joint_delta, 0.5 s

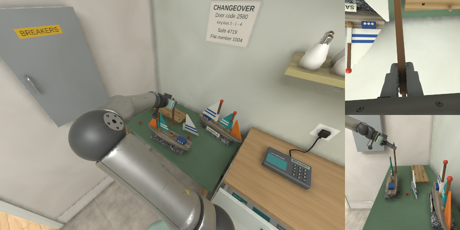R joints -56 44 -69 108 -15 19 73, 628 -91 1132, 50 -65 -57, 80 60 1, 10. Torso joints 588. Head -19 41. Camera 12 124 1607, 71 -24 -66, -32 -95 0

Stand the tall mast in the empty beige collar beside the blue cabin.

R417516457579503472531490 E500500
